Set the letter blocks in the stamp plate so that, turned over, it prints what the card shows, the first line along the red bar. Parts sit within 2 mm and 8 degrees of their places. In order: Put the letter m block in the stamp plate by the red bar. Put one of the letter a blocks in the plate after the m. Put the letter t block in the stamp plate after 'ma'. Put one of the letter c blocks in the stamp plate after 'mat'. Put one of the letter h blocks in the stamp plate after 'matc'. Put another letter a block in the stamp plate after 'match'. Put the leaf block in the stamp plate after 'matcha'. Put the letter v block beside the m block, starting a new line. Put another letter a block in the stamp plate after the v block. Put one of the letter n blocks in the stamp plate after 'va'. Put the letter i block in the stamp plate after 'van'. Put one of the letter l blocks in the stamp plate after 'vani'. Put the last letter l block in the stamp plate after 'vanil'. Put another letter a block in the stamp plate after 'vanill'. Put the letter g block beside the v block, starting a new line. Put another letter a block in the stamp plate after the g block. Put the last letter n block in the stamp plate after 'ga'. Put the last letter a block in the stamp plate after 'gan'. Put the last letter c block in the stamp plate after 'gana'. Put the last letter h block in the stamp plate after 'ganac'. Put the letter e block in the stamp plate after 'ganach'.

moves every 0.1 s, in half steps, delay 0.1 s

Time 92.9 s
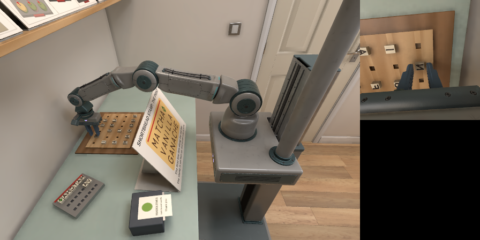C539 R382667429499600501400499504026e465580416

R500520500
R500522500
R500516500
R500510500
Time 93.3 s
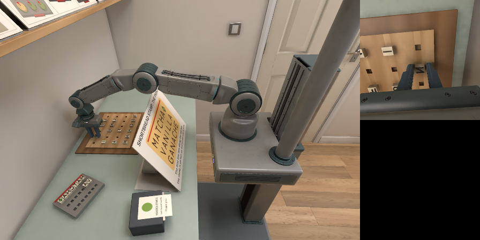C539 R382671429499600501400499504026e465583416

hold
hold
hold
R500498500500500500486
hold
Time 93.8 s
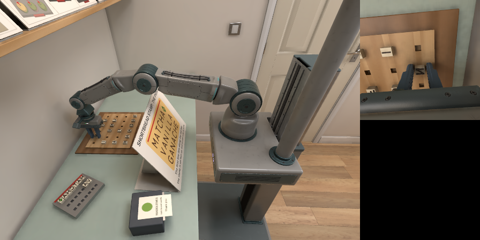C539 R382672429499600501400499504019e465583416

hold
hold
R500492500
R500478500
R503466490500502500490
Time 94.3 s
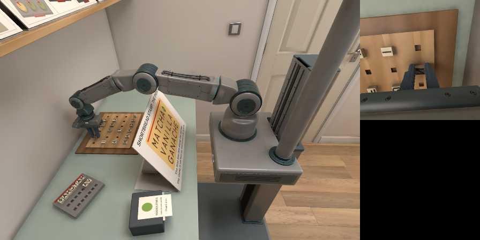C539 R382670429499600501400499504019e465582416

R506462470500506500500
R509462441500508500500
R514470415500512498500
R517478399500514498500e509458449
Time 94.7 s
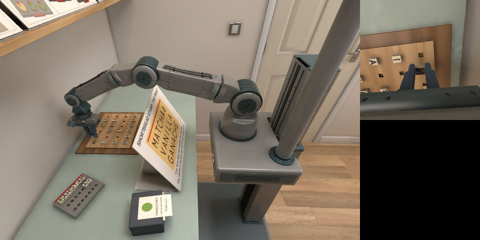C539 R384662418499600501401499510019e467572410

R518484389500514500500e509462445
R518488385500514500500
R518492383500516500500
R518498383500516500500
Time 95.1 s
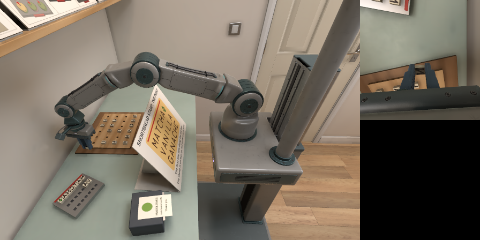C539 R388659390499600501403499523019e469566397

R518500385500514500500
R518504387498514500500
R516508387498516500500
R517514397500516500500
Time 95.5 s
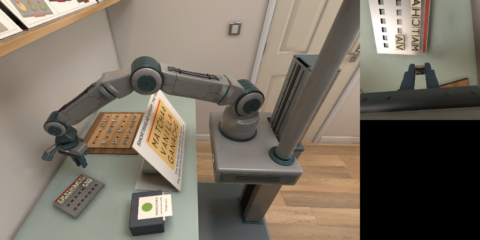C539 R392661365499600500406499534019e471566383

R514516413500514500500
R509518435500512500500
R506520460500508500500
R503518480
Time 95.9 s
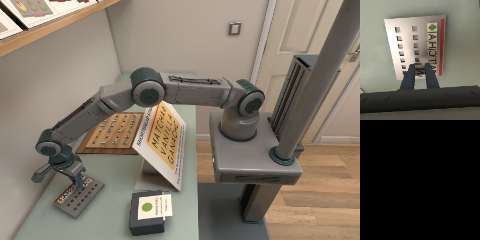C539 R393665352499600501409499541019e472570374

R502506494498502500500
hold
R500500500500500500500
hold
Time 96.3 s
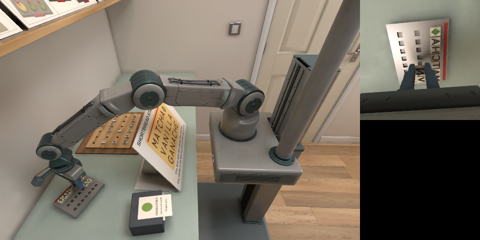C539 R394665352499600500409499541019e472571373

R500500500
R500504502
R502514502
R502522502
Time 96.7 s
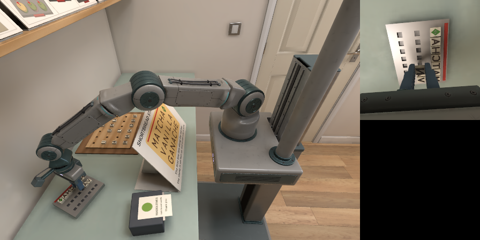C539 R394667352499600501409499541019e472572373

R500520502
R500516502
R500518502
R500516500
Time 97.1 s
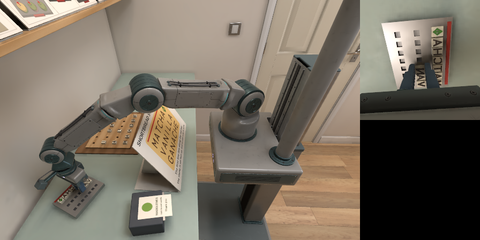C539 R394671353499600501409499541019e471574373

hold
hold
R500502500500500500515
R500502500500500500507
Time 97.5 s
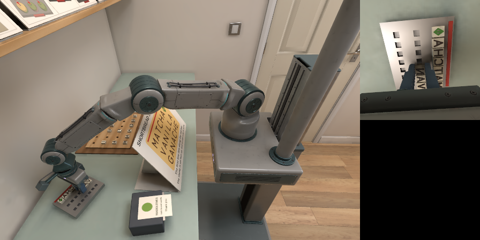C539 R394672352499600501409499541031e471575373

hold
R500500500
R500496500
R500484500
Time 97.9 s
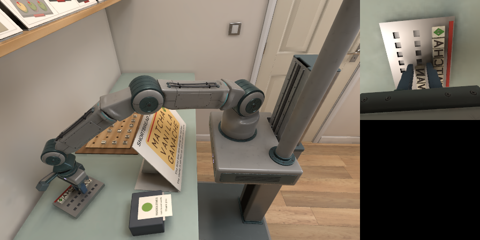C539 R394672352499600501409499541026e471575373

R500472506
R501468526500496500500
R503468552500492500500
R502474578500486500500
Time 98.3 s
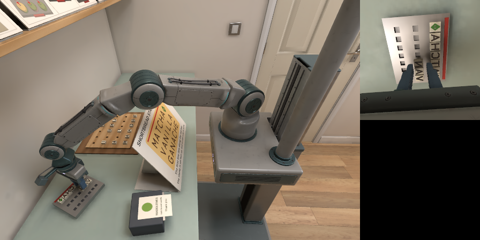C539 R394665360499600501407499537026e472568376

R503480596500484500500e497460560
R504488608500484500500
R502492612500482500500
R502496612500482500500
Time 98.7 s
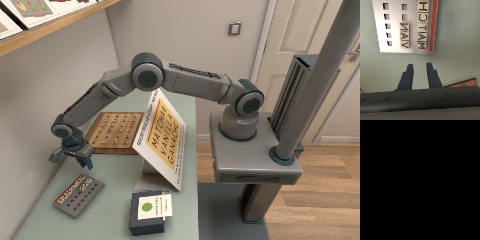C539 R395663381499600501404499527026e472561390

R504498610500482500500
R504504612500482500500
R504508610502482500500
R503514596502484498500
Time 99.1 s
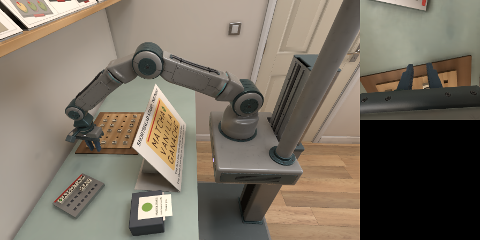C539 R395663405499600501401499513026e471559403

R502516576500484498500
R501520554500488500500
R502520532500492502500
R501512514
